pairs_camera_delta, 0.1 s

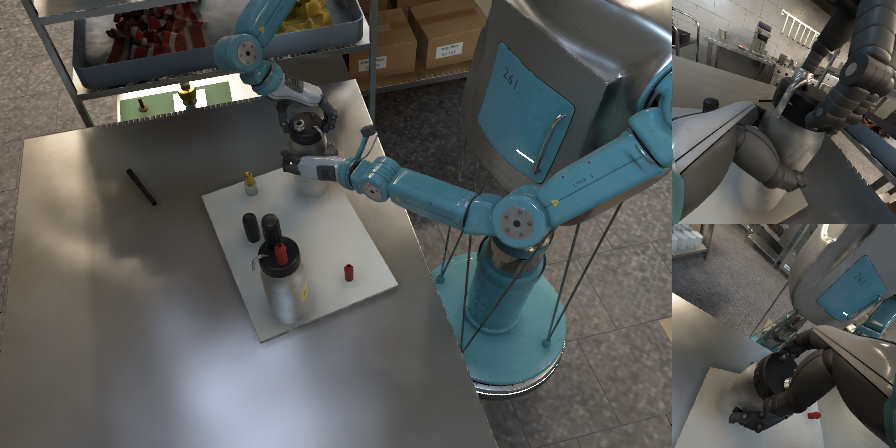R -61 -202 1213, 4 58 81, 100 -3 -3, 65, tips 11 7 124, 26 86 125, 8 87 125. L -60 -159 1289, -23 -44 87, 96 -25 13, 73, tips 14 -6 124, 22 -100 126, 5 -88 127. Base. Camera 1888, -3 -59 -81

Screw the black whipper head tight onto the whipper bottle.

R: position x=-1 y=+0 z=-1 rotation rx=-0.1 ry=+0.2 rz=+0.7 grip=+2 thumb thumb_x=-1 thumb_y=+0 thumb_z=+0 index index_x=+1 index_y=+2 index_z=+0 middle middle_x=+0 middle_y=+1 middle_z=+0 | L: position x=-1 y=+3 z=+3 rotation rx=-0.5 ry=-0.6 rz=-0.7 grip=-15 thumb thumb_x=+2 thumb_y=-32 thumb_z=-4 index index_x=-1 index_y=+11 index_z=+2 middle middle_x=+0 middle_y=+11 middle_z=-2 | base forward=+0 left=+0 turn_left=+0.0
